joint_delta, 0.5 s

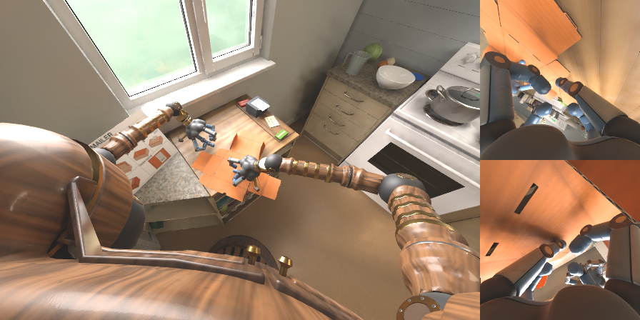R joints 30 62 -115 106 52 -34 4, 519 179 12, 8 67 -74, 8 74 67, 9, tips 0 5 176, 34 0 132, 0 34 132, -34 0 133. L joints 73 59 -93 82 102 -81 -90, 628 360 56, -6 -67 -74, 7 74 -67, 15, tips 0 0 179, 34 0 132, 0 -35 132, -35 0 132. Torso joints 445. Base. Camera 103 23 816, 52 16 -84, 30 -96 0

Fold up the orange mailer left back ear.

R497500499496503499499521t500479510i500500500m500500500r500500500 L513496490505496498493501t500501501i500500500m500500500r500500500 B500500500
